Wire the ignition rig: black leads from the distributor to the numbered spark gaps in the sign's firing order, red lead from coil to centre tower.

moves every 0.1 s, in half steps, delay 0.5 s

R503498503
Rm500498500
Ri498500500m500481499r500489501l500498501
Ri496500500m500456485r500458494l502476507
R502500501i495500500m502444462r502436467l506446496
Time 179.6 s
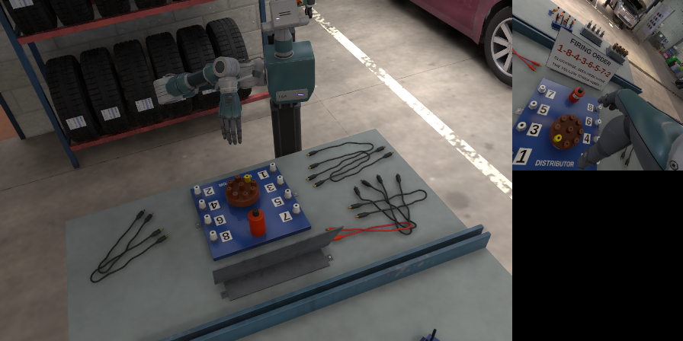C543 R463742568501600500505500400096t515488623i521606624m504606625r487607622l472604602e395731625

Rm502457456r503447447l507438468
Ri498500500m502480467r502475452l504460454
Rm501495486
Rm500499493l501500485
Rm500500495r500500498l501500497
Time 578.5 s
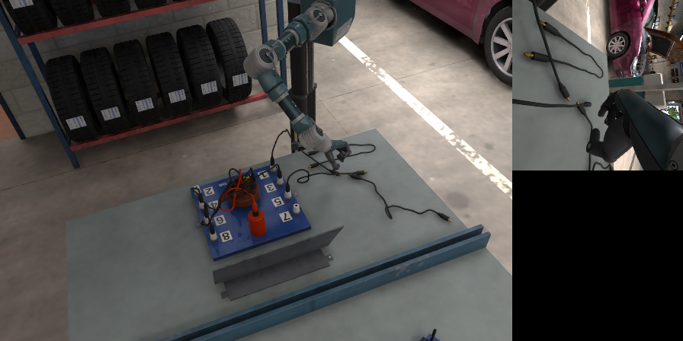C543 R559798572541586469552506585013t518527606i517567608m506544574r490540566l479540559e488699609

R512498507517538502500
R512498507517538502500
R512498507517536502500
R512500507517536502500
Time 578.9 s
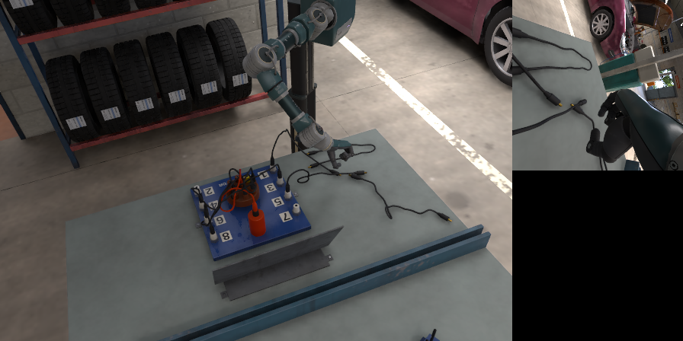C543 R561798573531591471572497569013t518527606i517567608m506544574r490540566l479540559e487698609

R512500505516536500500
R512500507516538500500
R510500508516538500500
R512500507516536500500
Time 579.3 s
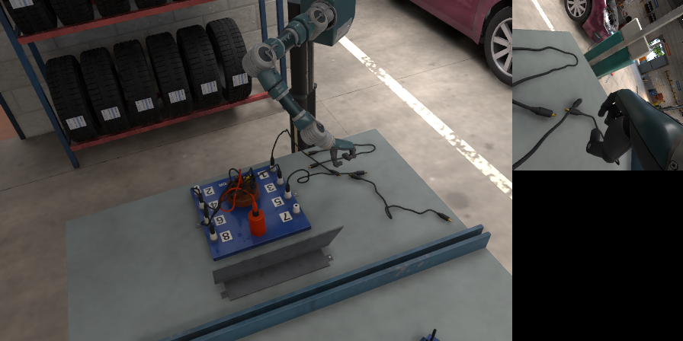C543 R563798574523594476588491547013t518527606i517567608m506544574r490540566l479540559e487698610

R512500505516536500500
R510500506512530499500
R505498505506516500500
hold
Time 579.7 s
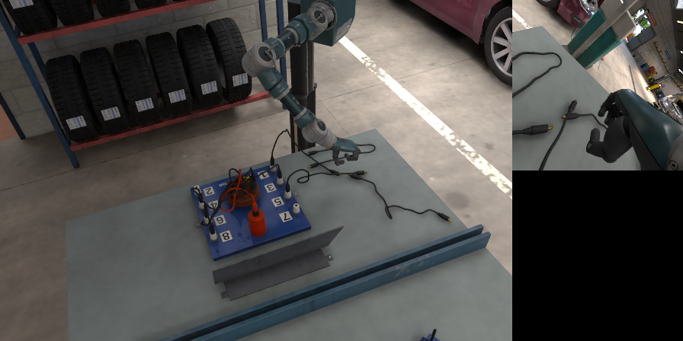C543 R565798575517597482597487522013t518527606i517567608m506544574r490540566l479540559e487697610

hold
hold
R505500505506514499500
R510502506512530499500
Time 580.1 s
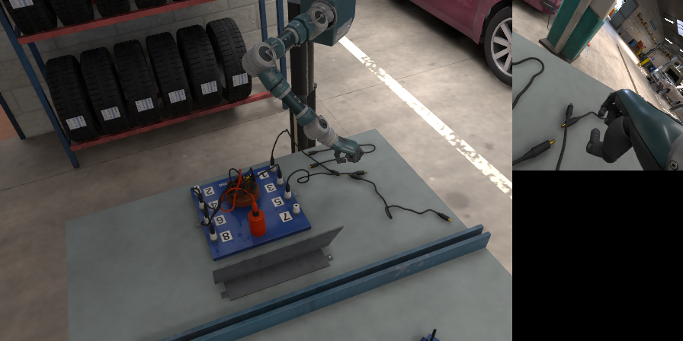C543 R567799576514598490599486497013t518527606i517567608m506544574r490540566l479540559e487697610

R513502509516538498500
R512502507516538498500
R513502509516538498500
R512504507516538496500
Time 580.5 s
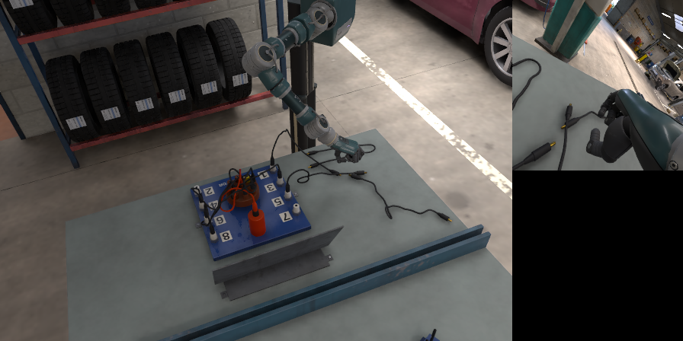C543 R567799576514599490599486495013t518527606i517567608m506544574r490540566l479540559e487697610

R513504509516538496500
R515502509513538495500
R513504511514538497500
R515506511514538497500
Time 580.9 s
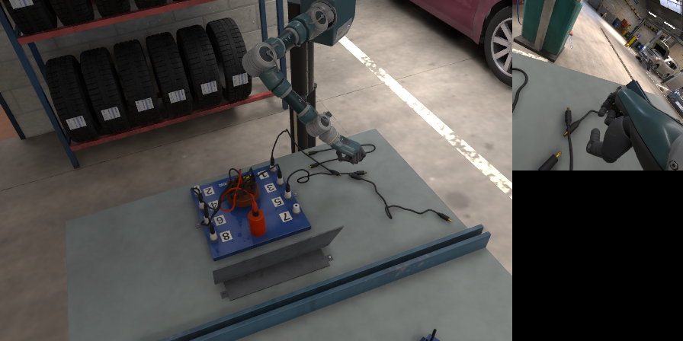C543 R569800578514599497595486471013t518527606i517567608m506544574r490540566l479540559e487697609

R513508511513538495500
R513508511513538495500
R514510513513538495500
R514512513513538495500
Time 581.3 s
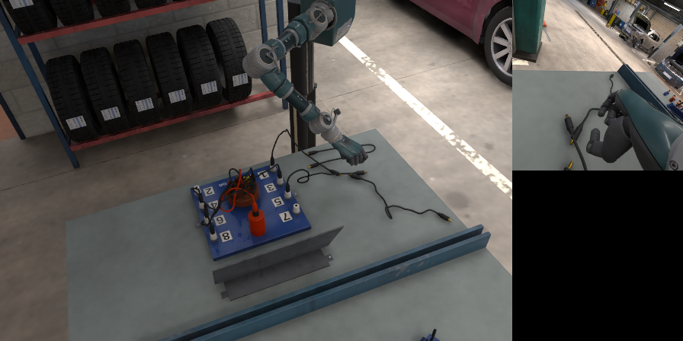C543 R571801579517599504583488446013t518527606i517567608m506544574r490540566l479540559e487699609

R514516513511538493500
R514518515511540493500
R514522515509540494500
R514526515509538494500
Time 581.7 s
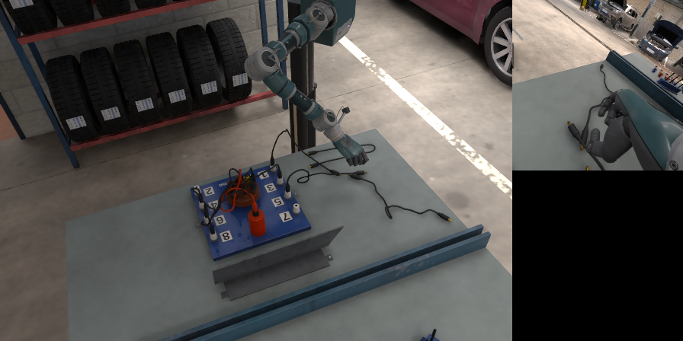C543 R574802581522597509565492425013t518527606i517567608m506544574r490540566l479540559e489701608

R514532515506534492500
R512538514505528495500
R507540511503516497500
R504536507e526518489
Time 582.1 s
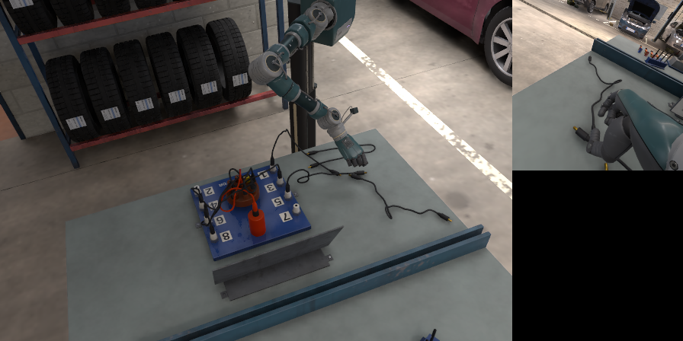C543 R577806583529595510542496410013t518527606i517567608m506544574r490540566l479540559e492705606

R501522504
hold
R499500504
hold
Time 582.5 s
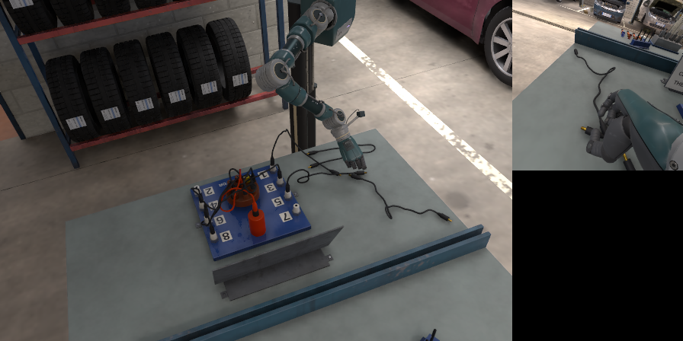C543 R580812586536593507520500402013t518527606i517567608m506544574r490540566l479540559e498711603

hold
R499502502501500504500
R497504503506500509500
R495510503512498515500
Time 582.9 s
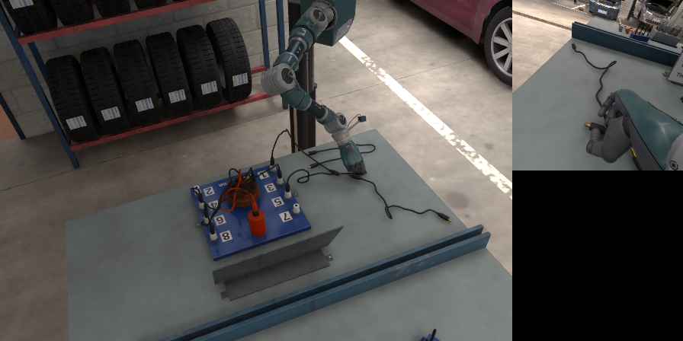C543 R581817586537593507517501401013t518527606i517567608m506544574r490540566l479540559e502714601

R495512503515498519500
R497514503512498515500
R499512502509498512500
R499518502
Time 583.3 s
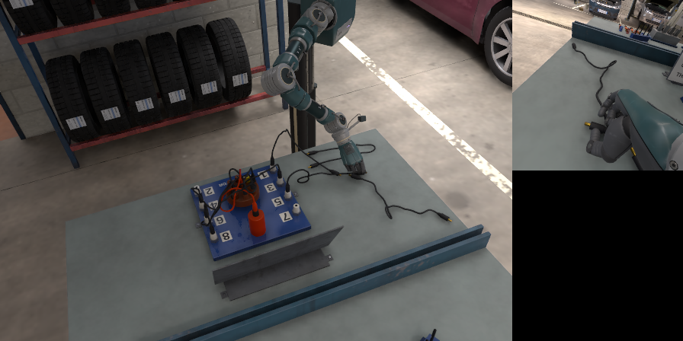C543 R581818586536593507517501401013t518527606i517567608m506544574r490540566l479540559e502714601

R499524502
R499524502
R500516502
R498512499
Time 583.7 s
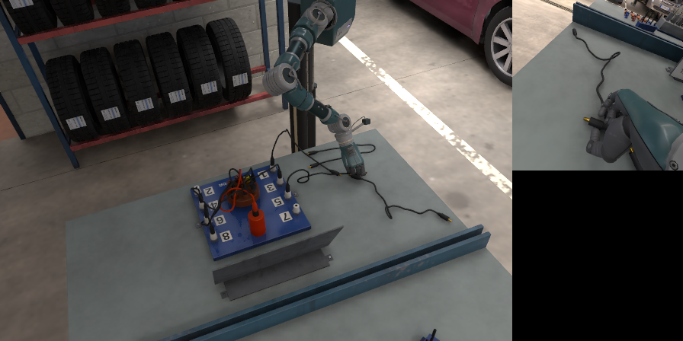C543 R580820587526595516517512402013t518527606i517567608m506544574r490540566l479540559e504714600

R497512497t500502500i500497500m500500501
R498512499t500505500i500495500
hold
Ri501495500
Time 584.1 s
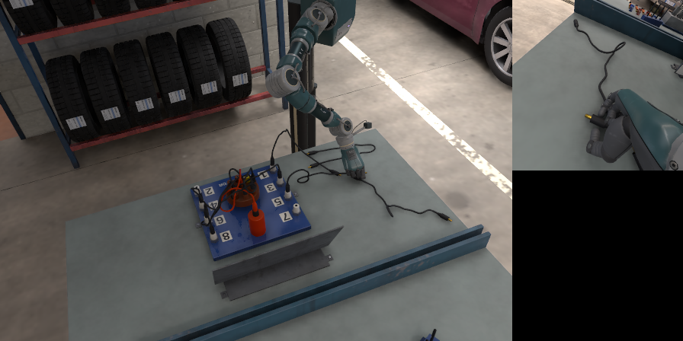C543 R580824587523596518518514403013t518527606i517567608m506544574r490540566l479540559e506716600

Rt500497500i501495500
Ri501495500
Ri500495500
Ri500495500
